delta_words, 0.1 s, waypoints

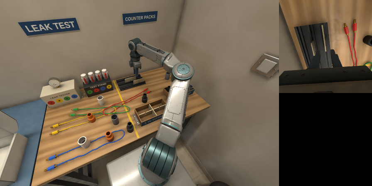R -28 490 686, 0 100 0, 37 0 -93, 29. Base. Head -26 46. Camera 608, 0 72 70, 100 0 0

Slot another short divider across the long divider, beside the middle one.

R left 1 away 3 ccw 1 B500500499 E495501
